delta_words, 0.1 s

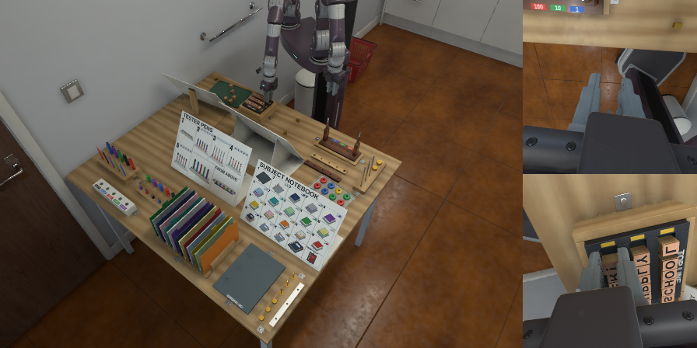R -3 1329 1635, -6 99 -9, -62 -11 -77, 19. L 307 1151 1466, 1 100 0, -70 1 72, 23. Base. Camera 1420, -2 77 64, 100 3 0

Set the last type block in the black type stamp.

R left 1 down 5 near 2 tipaway 3 tipright 3 close 6 L right 0 B500500500
